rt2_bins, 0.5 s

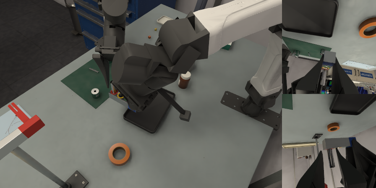R 322 -87 138, 70 40 -60, -48 87 2, 32. L 337 -4 120, -1 -57 -82, 100 -2 0, 24. Camera 582 162 559, -52 -32 -80, -54 84 2

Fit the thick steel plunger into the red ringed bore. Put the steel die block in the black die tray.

0 108 112 135 141 130 122 111 128 128 128 128 128 128 209
